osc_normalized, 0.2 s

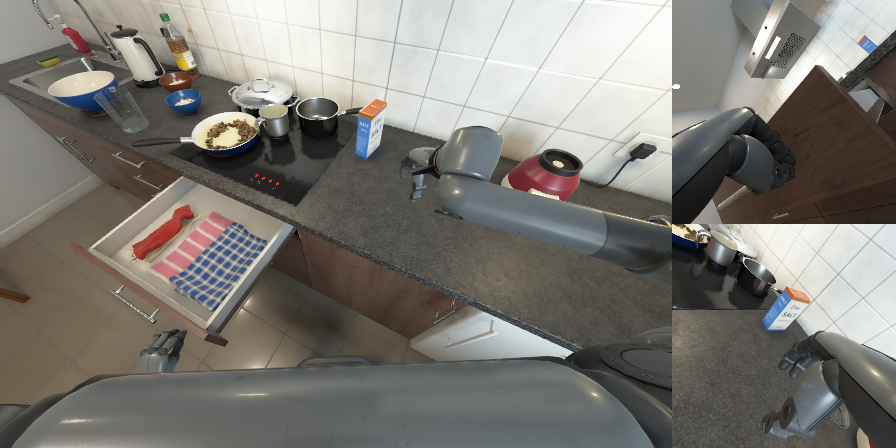R 520 -201 1080, 8 0 -100, 100 0 8, 60, tips 17 8 124, 27 85 125, 6 85 125, -16 86 121. L 246 436 777, 83 -1 -56, -56 0 -83, 0, tips 17 -40 123, 24 -51 124, 6 -50 125, -13 -51 121. Base. Head -2 55. Camera 122 -2 1490, 57 -2 -82, -3 -100 0

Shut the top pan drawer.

[0.000, 0.000, 0.000, 0.000, 0.000, 0.000, -0.25, 0.000, 0.000, 0.000, 0.000, 0.000, 0.000, 0.000, 0.000, 0.000, 0.000, 0.000, 0.000, 0.000, 0.000, 0.000, 0.000, 0.000, 0.000, 1.00, 0.000, 0.000, 0.000, 0.000, 0.000, 0.000, 0.000, 0.000, 0.000, 0.000, 0.000, 0.000, 0.000, 0.000, 0.000, 0.000, 0.000]
